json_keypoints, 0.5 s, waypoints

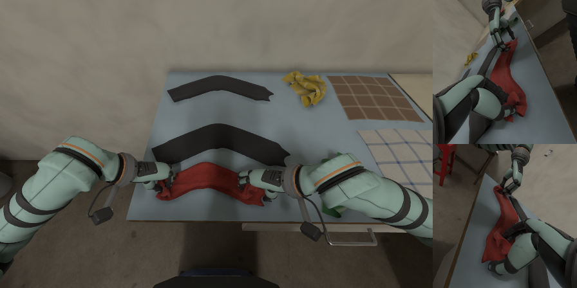R 382 -93 141, 4 5 -100, 51 86 7, 50, tips 12 8 104, 18 71 105, 4 71 105. L 396 128 142, 0 0 -100, -46 89 0, 1, tips 13 -29 105, 18 -42 105, 7 -42 105. Base. Head 0 38. Camera 225 0 568, 58 0 -82, 0 -100 0
{"right": {"points": [377.2, -99.8, 260.5, 364.1, -123.2, 138.5, 399.6, -63.4, 143.1], "thumb": [12.2, 8.2, 104.2], "index": [18.0, 70.5, 105.2], "middle": [3.8, 70.5, 105.4]}, "left": {"points": [396.1, 128.6, 261.6, 391.6, 137.7, 141.5, 401.3, 118.9, 141.6], "thumb": [13.4, -28.5, 104.6], "index": [17.5, -42.5, 105.1], "middle": [6.8, -42.2, 104.7]}, "base": [0.0, 0.0, 0.000], "head": [-0.001, 0.663]}

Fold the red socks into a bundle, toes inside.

{"right": {"points": [380.8, -94.8, 257.0, 380.0, -97.0, 136.6, 390.8, -78.7, 138.1], "thumb": [15.5, 44.2, 94.9], "index": [17.1, 46.3, 100.5], "middle": [3.8, 55.7, 102.3]}, "left": {"points": [396.3, 128.7, 258.1, 391.8, 137.6, 138.1, 401.0, 119.8, 138.1], "thumb": [17.0, -62.2, 86.9], "index": [15.7, -22.5, 93.5], "middle": [4.2, -33.1, 99.2]}, "base": [0.1, 0.2, 0.000], "head": [0.001, 0.663]}
